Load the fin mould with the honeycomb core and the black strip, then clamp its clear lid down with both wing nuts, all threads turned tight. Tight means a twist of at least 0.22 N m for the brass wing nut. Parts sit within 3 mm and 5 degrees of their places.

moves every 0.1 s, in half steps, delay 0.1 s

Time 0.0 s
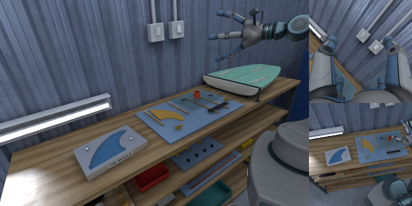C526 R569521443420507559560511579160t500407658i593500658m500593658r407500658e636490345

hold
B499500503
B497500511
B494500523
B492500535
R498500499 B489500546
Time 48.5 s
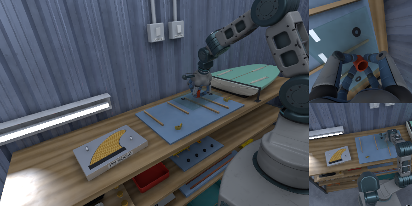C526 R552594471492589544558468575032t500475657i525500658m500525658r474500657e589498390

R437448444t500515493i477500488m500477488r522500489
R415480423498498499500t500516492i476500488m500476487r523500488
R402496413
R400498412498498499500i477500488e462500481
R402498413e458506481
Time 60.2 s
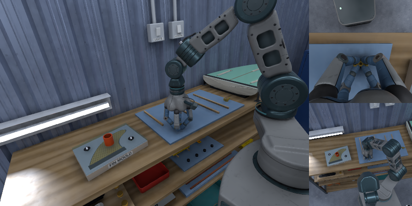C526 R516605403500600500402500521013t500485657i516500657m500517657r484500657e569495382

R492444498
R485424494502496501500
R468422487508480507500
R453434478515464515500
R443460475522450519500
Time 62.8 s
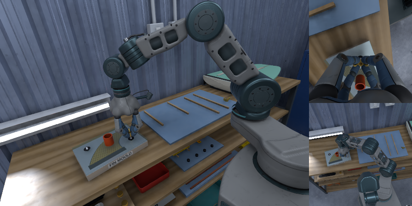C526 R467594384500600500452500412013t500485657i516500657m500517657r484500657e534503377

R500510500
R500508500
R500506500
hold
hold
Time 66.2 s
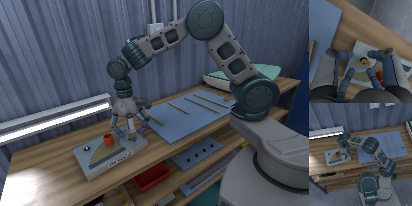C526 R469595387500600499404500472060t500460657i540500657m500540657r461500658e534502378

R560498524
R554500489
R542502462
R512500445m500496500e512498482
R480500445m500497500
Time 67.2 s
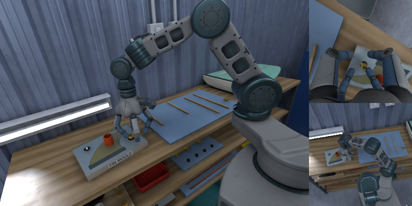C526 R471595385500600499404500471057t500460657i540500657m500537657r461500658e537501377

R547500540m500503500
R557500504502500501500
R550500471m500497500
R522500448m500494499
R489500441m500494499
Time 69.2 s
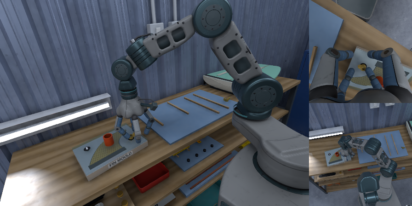C526 R472596384500600500404500471055t500460657i540500657m500535657r461500658e538501377

R533502552m500505501
R555500521
R559500489
R537500459m500496499
R511500440m500493498
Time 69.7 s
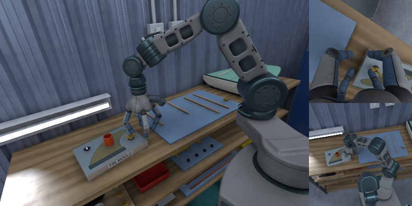C526 R481596390499600500404499472066t500460657i540500657m500545659r461500658e544500380

R473500446m500494498
R449502469
R443502507
R453502531m500504501
R462500520m500506502
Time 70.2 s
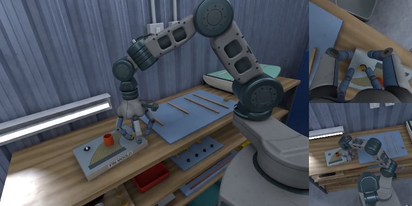C526 R472596383500600500404500471055t500460657i540500657m500534656r461500658e539501377

R467500498m500506502
R479500488
Rm500501501
Rm500499500
hold
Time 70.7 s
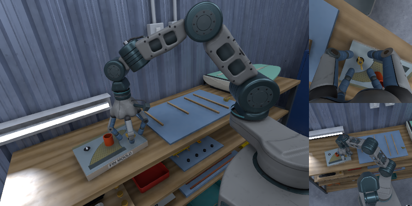C526 R467596384500600500404500471061t500460657i540500657m500541658r461500658e533503377

R500500500t500506500i494500500m500493500r507500500
R500502500t500512500i488500500m500487500r513500500
R500504500500502500500t500512500i488500500m500487500
R500502500500514500500t500512500i488500500m500487500r513500500
R500500500500534500500t500502499i497500499m500497499r503500499
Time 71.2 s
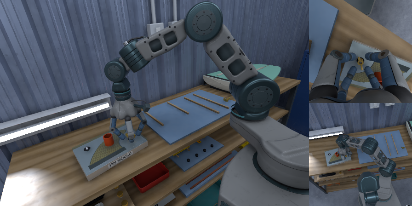C526 R466597384500600500404500473038t500472657i529500658m500528658r472500658e533503377

R500500500500570500500t500505498i493500497m500492497r508500497
R500500500500602500500t500501500i499500500m500498499r502500499
R502500501498616499500t500505499i494500498m500493498r506500498
R502500501498618499500t500507498i492500497m500490496r509500497e501502503
R500500500500618500500i491500497m500489496
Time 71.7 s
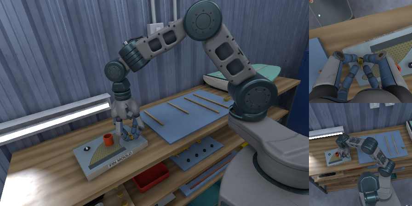C526 R467597384500600499414500551027t500477657i522500656m500523657r479500656e532502377

R500498500500620500500
R500498500500620500500t500503499r504500499
R500498500500620500500t500501500i501500501m500496499r500500501
R501500498500618500500
R500500500500616500500t500502500i501500501m500496499
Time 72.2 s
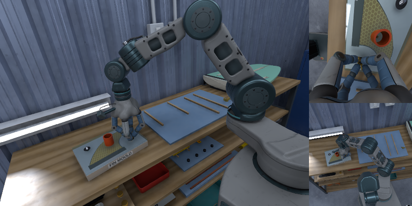C526 R467597384500600500518500598020t500480656i516500654m500519656r486500654e532501376

R500500500500602500500m500495498e502502501
R500500500500584500500t500503499r501500500
R500500500500566500500i499500500m500494498
R500500500500552500500
R500500500500538500500
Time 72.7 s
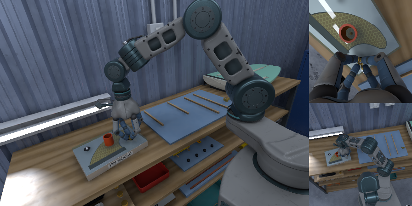C526 R466597384500600500578500563022t500480657i516500654m500520657r486500655e532501376

R500500500500528500500t500504499m500493497r501500499
hold
R500502500500508500500
hold
Ri499500500m500492497r501500500
hold
Rm500493497
R500500500500502500500t500503499i502500501m500494498r499500501
R500494500500480500500t500502499i503500501m500495498r498500501
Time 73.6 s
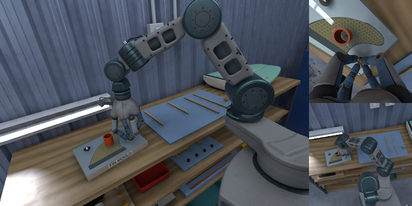C526 R466596384500600500584500555022t500480657i515500654m500520657r486500654e532501376

R502482501500460500500i504500502m500496499
R510456506503456504500m500498499r496500501
R527436513506458510500t500501500i503500501r497500501
R554434526513458518500t500498501i503500501m500503501r495500502
R577444538519456524500r496500502
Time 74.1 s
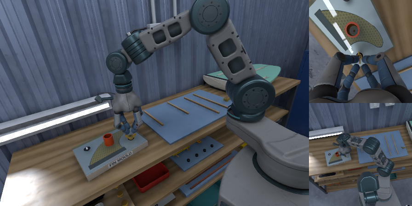C526 R470587386494600503559501581018t500481656i519500656m500518656r483500656e545495375

R598460550524454518500m500503501
R609476556530454512500i501500501
R612488558532456504500
R616492560532458500500
R615496561532460495500
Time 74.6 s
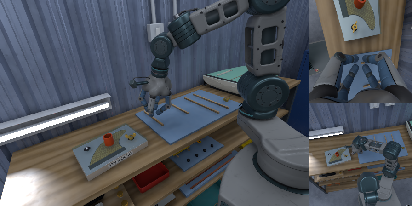C526 R494579399477595519525487596022t500479657i521500657m500521657r479500657e575490374

R613496560533462491500
R613498560528464483500
R613500560523466476500
R613502560518468471500e554500477
R611502559517470469500e540498477
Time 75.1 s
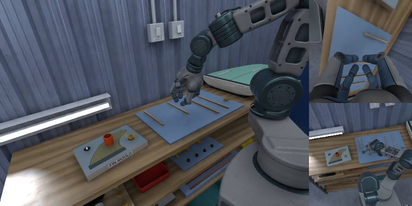C526 R525578416477591536487461591023t500479657i521500658m500521657r479500658e602491369

R611502559514470467500e526498478
R610502561513470464500e522496478
R612502562513470464500e515496481
R612502562510470465500
R610506561508468465500
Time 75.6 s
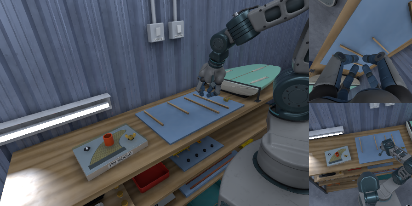C526 R556578433493590543450459577023t500479657i521500658m500521657r479500658e610490363

R607510559507468467500
R603518557505466471500
R593526551502466476500
R568524538502474485500
R542516523500482491500
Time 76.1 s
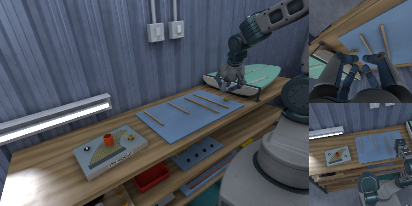C526 R585582448504588547420474555023t500479657i521500658m500521657r479500658e610489362

R517508510
R503502504501498498500
hold
R498500499
hold
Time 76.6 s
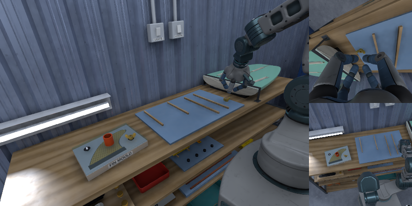C526 R591584452504588548415478548023t500479657i521500658m500521657r479500658e610489364

hold
R500508509490500501500t500494500i506500500m500506500r494500500
R500518516481498501500t500493500m500507500r493500500
R503526524474498502500m500506500
R504528525471500502500
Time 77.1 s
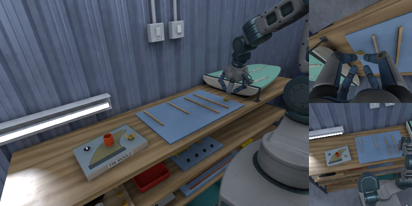C526 R591587454503592539415482549033t500474657i526500658m500526657r474500658e608490368

R503530527470500501500
R502530526470498501500
R502530526471498502500
R503532527471500502500
R502536522476500503500
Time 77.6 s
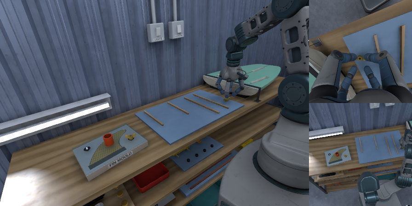C526 R592596461501600509415496552036t500472657i527500658m500528657r473500658e602497393

R500540516481498501500
R502536508490500501500
R501528503497500501500
R500514500
hold
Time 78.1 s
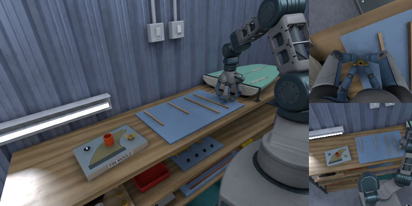C526 R592605463500600500414500552036t500472657i527500658m500528657r473500658e601501402

hold
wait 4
Rt500511500i488500500m500488500r512500500
hold
Rt500512500i487500500m500488500r513500500
Rt500502499i496500498m500497498r504500498
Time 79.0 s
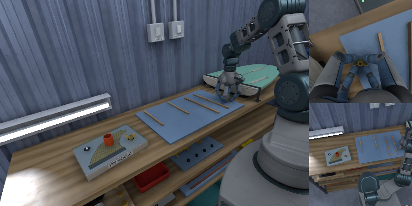C526 R592604463500600500414500552022t500480657i520500658m500520658r480500658e601501402

Rt500504498i493500496m500494496r507500496
Rt500506496i489500493m500490494r511500493
Ri490500495r510500495
Rm500492496
hold
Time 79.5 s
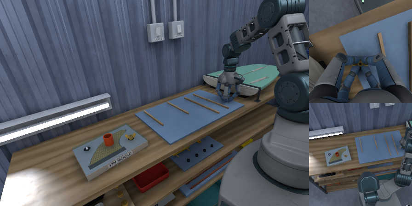C526 R592605463500600500414500552014t500484656i516500657m500516656r484500657e601501402

hold
R500486500
R498470499
R493442496e506488473
R484422491503498499500
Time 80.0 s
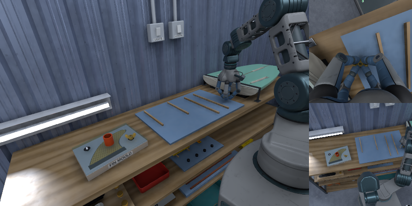C526 R591600462500600500415500552014t500484656i516500657m500516656r484500657e601500401

R468420480513492501500
R445434467526486503500
R433460460535480503500
R430482457538478501500
R421496454539474499500
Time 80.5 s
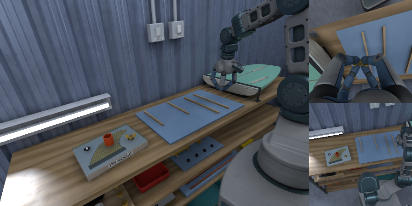C526 R577584455497597525408487538014t500484656i516500657m500516656r484500657e603491377

R408498447538470498500
R400498442526468498500
R392498440513468498500
R387500440502466497500
R387500440497466496500
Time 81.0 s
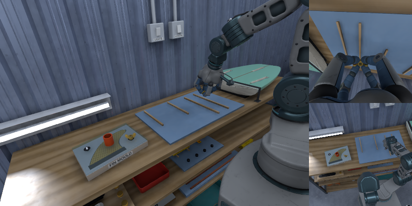C526 R552583441489590543402484509014t500484656i516500657m500516656r484500657e603490368

R389500441497466498500
R389500441497466498500
R389500441498466499500
R389500441500466500500
R388500438500466500500
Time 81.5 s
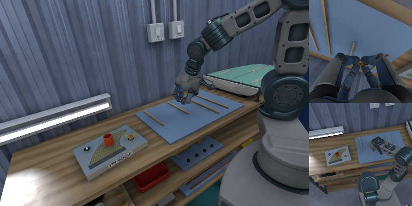C526 R519583423478591535404486475014t500484656i516500657m500516656r484500657e590490373

R387500440500466500500
R389500441502466501500
R389500441503466504500
R390500439503466504500
R389500441503466502500e431514501
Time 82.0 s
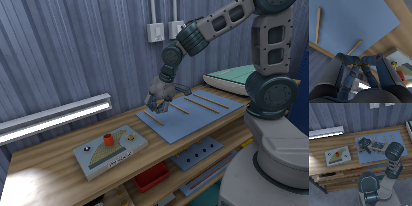C526 R491583408468590529415486449014t500484656i516500657m500516656r484500657e575490375

R389500441505466503500e429516497
R392500440505466503500e425518495
R389498441503468502500
R389500441500470496500
R388500442495476484500
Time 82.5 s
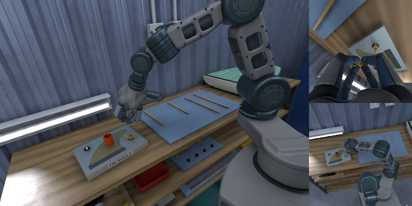C526 R461583391460589521435488425014t500484656i516500657m500516656r484500657e554495374

R389502445490480472500
R392504447487482465500
R399506451485486464500
R416524458487490465500
R433542468488494468500
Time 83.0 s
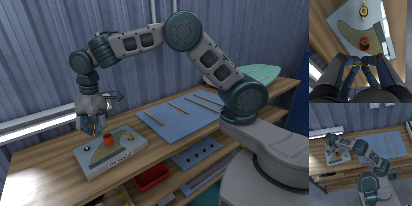C526 R431586375489599504447498415014t500484656i516500657m500516656r484500657e510511368

R458542481491498479500
R479530493497500489500
R495514497
hold
hold
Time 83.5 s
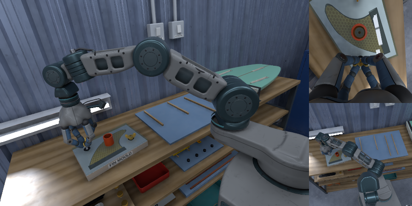C526 R425593372500600501448501415014t500484656i516500657m500516656r484500657e497520366

R499498502m500493497r510500495
hold
hold
hold
R500506500498500499500
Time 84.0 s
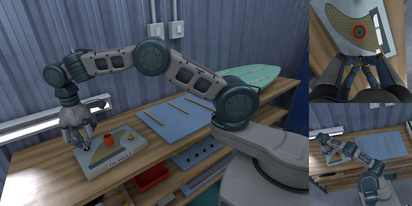C526 R425593372500600501448500415014t500484656i516500657m500517656r484500657e497520366

R500512500
R500514500
R500510500
R500508500
R500506500
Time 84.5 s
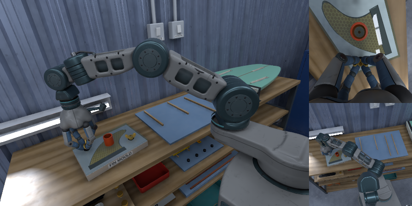C526 R425596372500600500448500415014t500484656i516500657m500517656r484500657e496521367

R502504501
hold
hold
R500500500500520500500
R500500500500542500500
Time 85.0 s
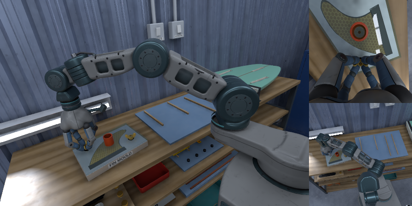C526 R425597372500600500446500416014t500484656i516500657m500517656r484500657e496522367

R500500500500560500500e499502502
R500500500500574500500
R500500500500580500500
R500500500500576500500
R500500500500546500500
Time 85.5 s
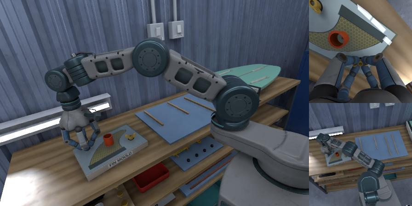C526 R425597372500600500407500463014t500484656i516500657m500516656r484500657e496521367

R500500500500516500500
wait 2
Rt500504499i493500497m500494498r507500497
Rt500501499i497500499m500498499r502500499
R500498500t500499500i501500500m500501500r499500500
Rt500497500i503500500m500503500r497500500
Rt500495500i505500500m500505500r495500500
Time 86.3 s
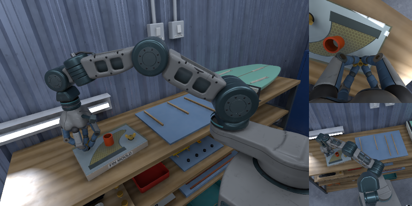C526 R425596372500600500403500476017t500482657i518500657m500518657r482500657e496520366

Rt500482500i519500500m500518500r482500500
Rt500480500i521500500m500520500r480500500
Rt500484500i517500500
Rt500493501m500509500
hold
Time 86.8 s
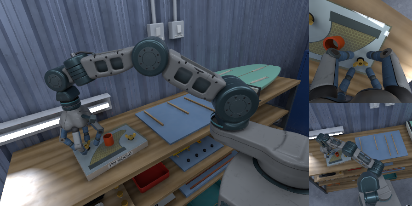C526 R425596372500600500403500476057t500462657i538500657m500537657r463500657e496520366

hold
R500498500
R497496496
R481492476
R460492457
R444496457
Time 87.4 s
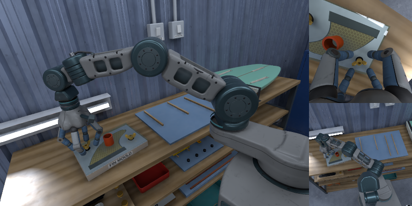C526 R424595370500600500403500476060t500461658i539500657m500539657r461500657e495521365

R441500474
R454500500
R469500519
R476500530
R485500535t500502499e480524491
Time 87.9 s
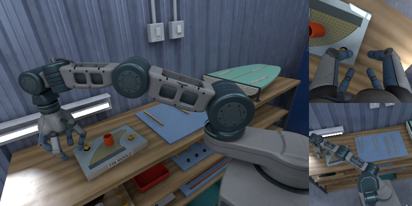C526 R411595366501600500403501476061t500459658i539500657m500539657r461500657e483533358

R508502543e503480506
R533500544e530440524
R553500527e550414521
R557500493e553416504
R540500456t500496501e536442485
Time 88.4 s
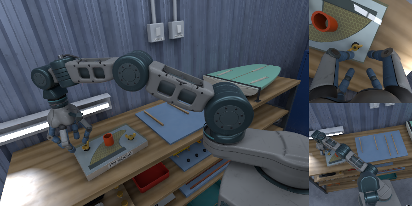C526 R417595375500600500403500476057t500464656i539500657m500539657r461500657e489521361

R511500442e510474474
R476500448t500496501e480516470
R449502467e458552477
R445502504t500502500e449576492
R456502535e453588506
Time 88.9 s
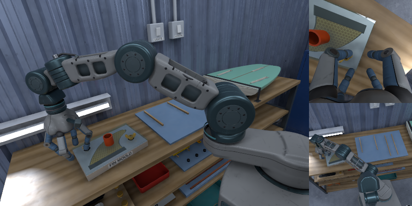C526 R415595364500600500403500476064t500456658i539500657m500539657r461500657e486523356

R484502553t500505499e479548521
R514502558e512490532
R543498542e541436534
R559500512e555416521
R551500474e548428497
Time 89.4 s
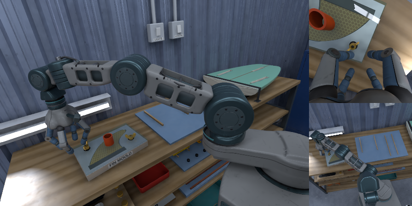C526 R415595375500600500403500476057t500464657i539500657m500539657r461500657e487523361

R529500448t500497501
R491500442t500497501
R459500454
R442502489
R444502522
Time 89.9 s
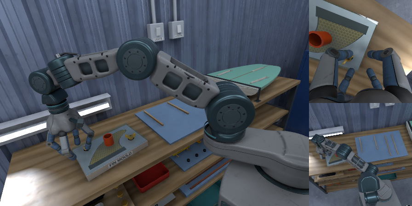C526 R417595365500600500403500476063t500458658i539500657m500539657r461500657e487521356

R473502549
R504502559t500503499
R535498549
R554500526
R555500487t500498501
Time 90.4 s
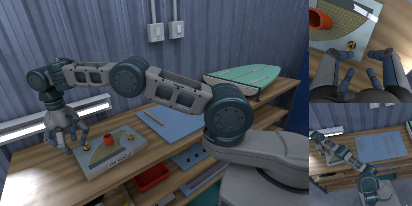C526 R413596374500600500403500476057t500463657i539500657m500539657r461500657e483529360

R540500456t500497501
R504500443t500496501
R469500449
R446500477
R441500511
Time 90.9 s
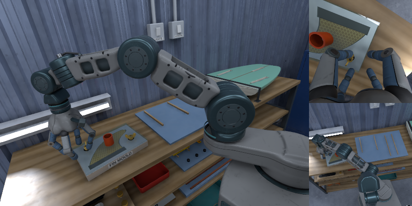C526 R418596365500600500403500476063t500458658i539500657m500539657r461500657e488520356

R462502543
R492502560t500504499
R524500555
R550500534t500501500
R556500499
